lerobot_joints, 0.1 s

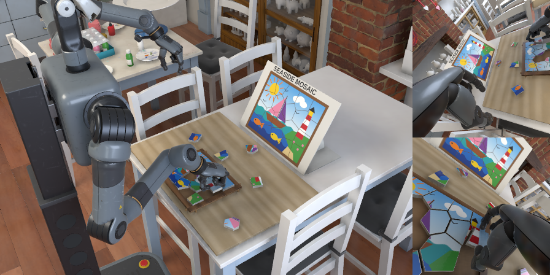R joints -21 14 -39 117 -29 -65 47, 402 -115 770, 2 -1 -100, 99 -11 2, 20, tips 17 21 108, 26 70 109, 6 45 64, -14 43 56. L joints 80 114 -91 125 119 -39 -30, 475 352 1018, 0 0 -100, -71 70 0, 30, tips 16 -15 124, 26 -78 125, 6 -44 75, -13 -40 66. Torso joints 680. Base. Camera -150 -1223 1903, 35 73 -59, 88 -47 -6
{"right_j1.pos": -20.9, "right_j2.pos": 13.5, "right_j3.pos": -39.1, "right_j4.pos": 117.0, "right_j5.pos": -28.7, "right_j6.pos": -64.8, "right_j7.pos": 46.8, "right_grip.pos": 21, "right_thumb_x.pos": 17.1, "right_thumb_y.pos": 20.6, "right_thumb_z.pos": 108.2, "right_index_x.pos": 26.1, "right_index_y.pos": 70.0, "right_index_z.pos": 109.3, "right_middle_x.pos": 5.6, "right_middle_y.pos": 44.7, "right_middle_z.pos": 63.8, "right_ring_x.pos": -13.5, "right_ring_y.pos": 42.6, "right_ring_z.pos": 56.4, "left_j1.pos": 80.5, "left_j2.pos": 114.0, "left_j3.pos": -91.0, "left_j4.pos": 125.3, "left_j5.pos": 119.1, "left_j6.pos": -39.3, "left_j7.pos": -30.3, "left_grip.pos": 31, "left_thumb_x.pos": 16.3, "left_thumb_y.pos": -14.7, "left_thumb_z.pos": 123.7, "left_index_x.pos": 26.4, "left_index_y.pos": -78.1, "left_index_z.pos": 125.2, "left_middle_x.pos": 5.6, "left_middle_y.pos": -43.7, "left_middle_z.pos": 74.9, "left_ring_x.pos": -13.1, "left_ring_y.pos": -40.3, "left_ring_z.pos": 66.2, "t1.pos": 680.3, "forward.pos": 0.0, "left.pos": 0.0, "turn_left.pos": 0.0}

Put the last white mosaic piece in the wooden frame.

{"right_j1.pos": -20.9, "right_j2.pos": 13.5, "right_j3.pos": -39.1, "right_j4.pos": 115.8, "right_j5.pos": -29.0, "right_j6.pos": -63.8, "right_j7.pos": 47.3, "right_grip.pos": 5, "right_thumb_x.pos": 18.1, "right_thumb_y.pos": 26.9, "right_thumb_z.pos": 106.1, "right_index_x.pos": 25.1, "right_index_y.pos": 62.0, "right_index_z.pos": 106.1, "right_middle_x.pos": 5.6, "right_middle_y.pos": 44.3, "right_middle_z.pos": 64.1, "right_ring_x.pos": -13.4, "right_ring_y.pos": 42.7, "right_ring_z.pos": 56.3, "left_j1.pos": 80.5, "left_j2.pos": 114.0, "left_j3.pos": -91.1, "left_j4.pos": 125.3, "left_j5.pos": 119.2, "left_j6.pos": -39.3, "left_j7.pos": -30.4, "left_grip.pos": 31, "left_thumb_x.pos": 16.3, "left_thumb_y.pos": -14.9, "left_thumb_z.pos": 123.7, "left_index_x.pos": 26.2, "left_index_y.pos": -78.0, "left_index_z.pos": 125.2, "left_middle_x.pos": 5.6, "left_middle_y.pos": -43.7, "left_middle_z.pos": 75.0, "left_ring_x.pos": -13.3, "left_ring_y.pos": -40.3, "left_ring_z.pos": 66.3, "t1.pos": 680.4, "forward.pos": 0.0, "left.pos": 0.0, "turn_left.pos": 0.0}
